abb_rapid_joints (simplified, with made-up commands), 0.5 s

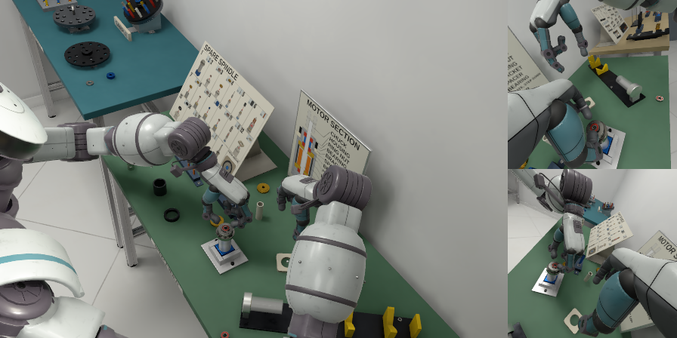R joints 84 40 -37 102 90 -89 -28, 698 -142 220, -8 3 -100, 21 98 2, 48, tips 22 11 153, 22 103 153, 9 55 93. L joints 71 34 -44 123 59 -80 24, 593 -17 127, -16 -17 -97, -70 71 -1, 14, tips 24 -33 133, 26 -81 136, 9 -54 88. Torso joints 393. Base. Camera 162 -707 1143, 42 57 -70, 84 -54 7
T_ROB_R: MoveAbsJ [83.7,40.4,-36.8,102.4,89.9,-89.5,-27.6], v10, fine, tool0;
T_ROB_R: g_MoveTo 47.6;
T_ROB_R: Set_thumb [21.8,10.8,152.9];
T_ROB_R: Set_index [21.9,103.1,153.0];
T_ROB_R: Set_middle [8.6,54.6,93.0];
T_ROB_L: MoveAbsJ [70.7,34.3,-44.0,123.4,58.7,-79.6,23.6], v10, fine, tool0;
T_ROB_L: g_MoveTo 13.9;
T_ROB_L: Set_thumb [24.4,-33.2,133.4];
T_ROB_L: Set_index [25.7,-81.4,135.8];
T_ROB_L: Set_middle [8.7,-53.5,87.8];
Set_torso [393.4];
Set_base [0.0,0.0,0.0];

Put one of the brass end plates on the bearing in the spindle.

T_ROB_R: MoveAbsJ [84.9,27.9,-43.8,95.1,76.6,-80.9,-12.6], v400, fine, tool0;
T_ROB_R: g_MoveTo 28.7;
T_ROB_R: Set_thumb [24.0,24.3,133.5];
T_ROB_R: Set_index [24.4,91.5,135.2];
T_ROB_R: Set_middle [8.5,54.7,93.1];
T_ROB_L: MoveAbsJ [74.0,44.4,-37.1,120.1,79.4,-80.4,-2.3], v300, fine, tool0;
T_ROB_L: g_MoveTo 13.3;
T_ROB_L: Set_thumb [24.4,-34.2,133.4];
T_ROB_L: Set_index [25.7,-81.0,135.7];
T_ROB_L: Set_middle [8.7,-54.2,92.7];
Set_torso [394.4];
Set_base [0.0,0.2,0.0];
